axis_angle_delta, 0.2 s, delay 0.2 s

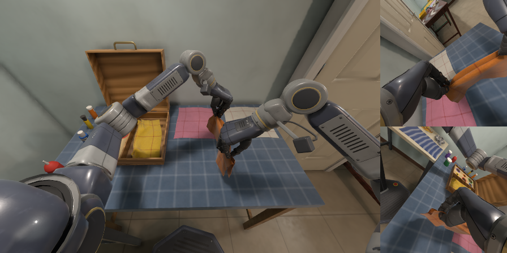R 368 -43 167, 0 0 -100, -21 98 0, 0, tips 13 36 123, 20 49 125, 4 51 125, -12 47 122, -28 49 109. L 557 7 166, 0 0 -100, -33 94 0, 0, tips 14 -36 124, 23 -48 125, 4 -49 125, -13 -47 122, -28 -49 110. Base. Head 14 46. Camera 112 19 534, 67 17 -72, 25 -97 0

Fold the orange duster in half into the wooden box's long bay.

right position: 0.3 5.3 0.0; rotation: 0.51 -0.73 0.46 0.2; thumb: 0.3 1.2 -0.4; index: -0.1 -1.0 -0.4; middle: 0.0 -0.1 -0.1; ring: 0.0 0.0 0.0; little: 0.0 0.1 0.0
left position: 0.3 5.6 0.1; rotation: 0.85 0.40 -0.34 0.1; thumb: 0.2 -1.4 -0.4; index: -0.3 0.8 -0.3; middle: 0.0 0.4 -0.2; ring: 0.0 0.0 0.0; little: 0.0 0.0 0.0
base: 0.0 0.0 0.0
